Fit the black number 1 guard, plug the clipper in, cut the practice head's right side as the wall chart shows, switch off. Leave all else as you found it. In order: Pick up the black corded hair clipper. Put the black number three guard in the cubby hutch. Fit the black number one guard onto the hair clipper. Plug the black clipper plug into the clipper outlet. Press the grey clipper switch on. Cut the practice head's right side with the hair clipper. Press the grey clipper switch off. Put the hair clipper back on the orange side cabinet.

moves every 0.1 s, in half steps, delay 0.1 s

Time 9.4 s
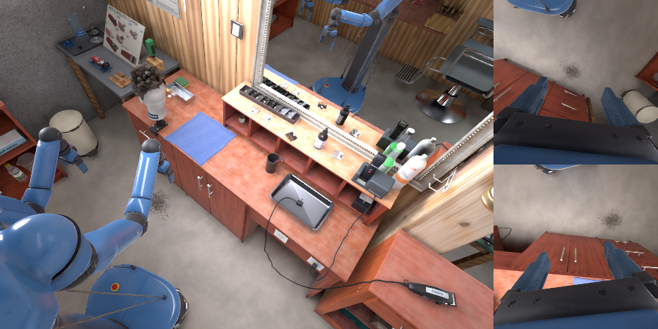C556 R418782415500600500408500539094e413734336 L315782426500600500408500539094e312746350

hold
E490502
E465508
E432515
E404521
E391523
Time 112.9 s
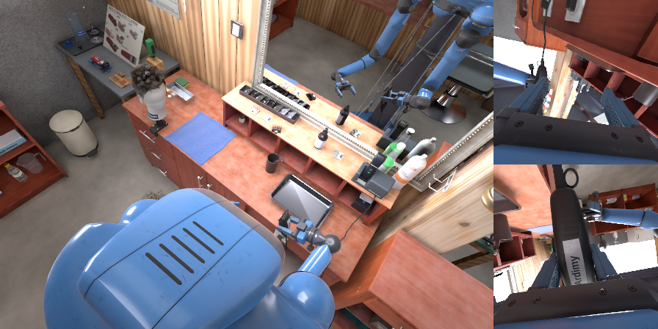C556 R560784361425539554442499419052e552785273 L513822388600498496505513599094e448785321

B499474501
B499477501
B499480500
B499484500
B499487500
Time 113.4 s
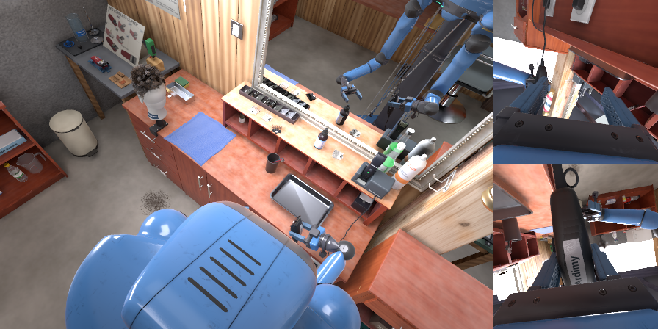C556 R573784354425539553442499419052e565785266 L526822381600498496504513599094e462785313

B500489500
B500492500
hold
hold
hold
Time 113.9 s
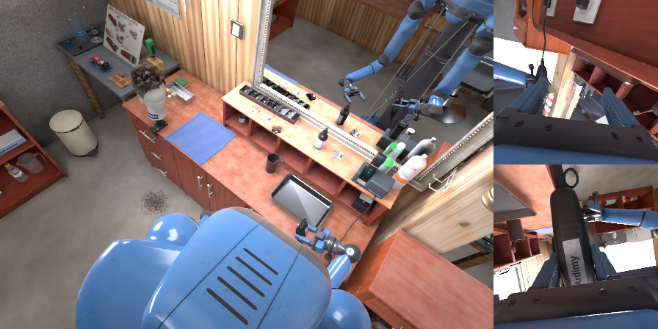C556 R577784352425539553442499419052e568785265 L530822379600498496504513599094e465785312

hold
hold
hold
hold
hold
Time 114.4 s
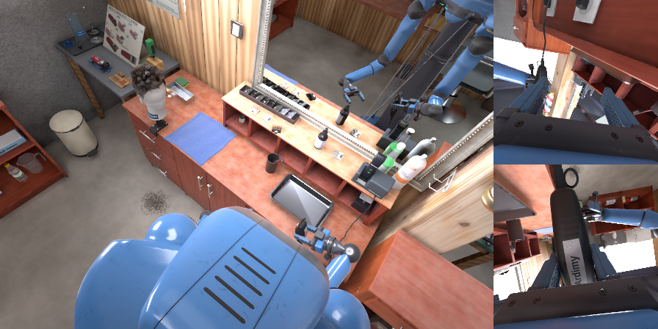C556 R576784352425539553442499419052e568785265 L530822379600498496504513599094e465785312

hold
hold
hold
hold
hold
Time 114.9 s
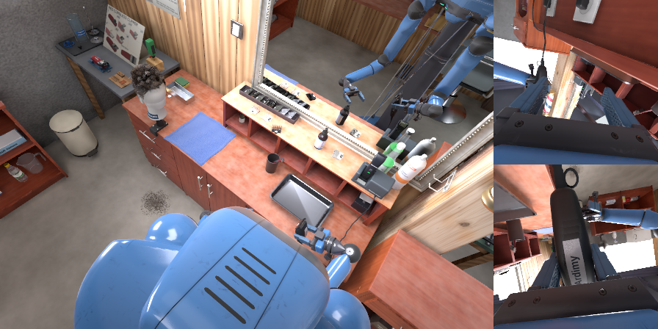C556 R576784352425539553442499419052e568785265 L530822379600498496504513599094e465785312

R518504494491510502500
R542510489482520503500
R564514482475530506500
R583516477466538508500
R598516474461548512500
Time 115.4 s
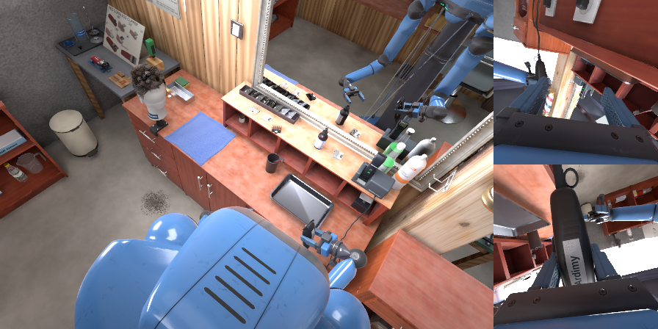C556 R587787349433545559429485431052e569785264 L529822379600498496504513599094e465785312

R610510472461554515500
R616502475462556516500
R620492477466558518500
R624484482469558518500
R624478484472554519500
